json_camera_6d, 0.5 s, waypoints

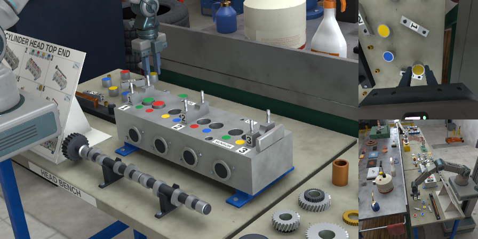R -87 -153 1833, 8 90 43, 70 -36 62, 33. Base. Camera 712, -9 -90 -43
{"arm": {"position": [-0.087, -0.153, 1.833], "rotation": [-0.712, -0.249, 0.657, 0.698, -0.361, 0.619], "gripper": 0.033}, "base": [0.000, 0.000, 0.000]}

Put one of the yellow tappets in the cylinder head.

{"arm": {"position": [-0.060, -0.153, 1.638], "rotation": [-0.705, -0.246, 0.665, 0.704, -0.360, 0.613], "gripper": 0.027}, "base": [0.000, 0.000, 0.000]}
